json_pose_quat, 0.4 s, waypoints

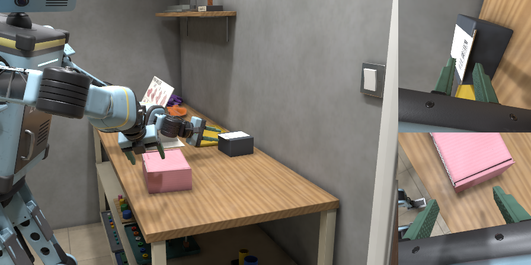R 424 -34 142, 16 57 -81, 98 -1 19, 84. L 650 415 85, 88 39 -28, -26 -12 -96, 28. Base. Camera 609 -1305 572, -2 96 -27, 100 1 -2
{"right": {"position": [0.424, -0.034, 0.142], "rotation": [0.143, -0.655, -0.689, -0.275], "gripper": 0.084}, "left": {"position": [0.650, 0.415, 0.085], "rotation": [0.501, -0.672, 0.437, -0.327], "gripper": 0.028}, "base": [0.000, 0.000, 0.000]}

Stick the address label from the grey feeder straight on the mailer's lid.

{"right": {"rotation": [0.144, -0.656, -0.688, -0.275]}, "left": {"position": [0.649, 0.420, 0.086], "rotation": [0.506, -0.668, 0.435, -0.330]}}
